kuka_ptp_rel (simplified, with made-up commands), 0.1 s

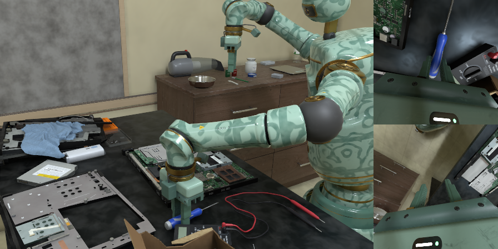R joints 138 25 -95 103 -98 113 -140, 467 -74 264, 0 0 -100, 0 100 0, 46. L joints 116 80 -114 84 120 -90 83, 486 555 16, 0 -1 -100, -80 60 0, 23. Torso joints 170. Camera 288 1239 532, 24 -90 -36, -96 -26 1

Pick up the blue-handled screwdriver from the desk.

R: PTP_REL {A1 -1.28, A2 -1.34, A3 0.93, A4 -1.29, A5 0.39, A6 -0.82, A7 5.02}
L: PTP_REL {A1 1.35, A2 0.43, A3 0.91, A4 0.31, A5 1.20, A6 -2.83, A7 1.09}
L: GRIP(0.0)
